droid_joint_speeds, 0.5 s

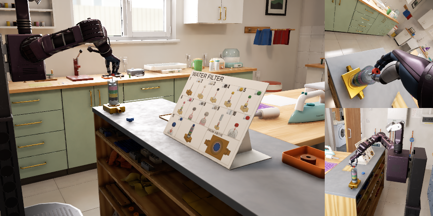R joints 115 52 -112 128 72 -54 54, 452 -96 214, 0 0 -100, 87 50 0, 17, tips 13 25 104, 20 54 105, 5 55 105, -9 36 47, -18 35 43. Torso joints 724. Base. Camera -122 -1652 419, 48 84 -24, 87 -50 -1

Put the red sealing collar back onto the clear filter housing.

[-0.07, 0.00, -0.02, 0.01, -0.10, 0.02, 0.04, 0.99, 0.000, 0.000, 0.000, 0.000, 0.000, 0.000, 0.000, 0.000, 0.000, 0.000, 0.000, 0.000, 0.000, 0.000, 0.000, 0.000, 0.000, 0.000, 0.000]
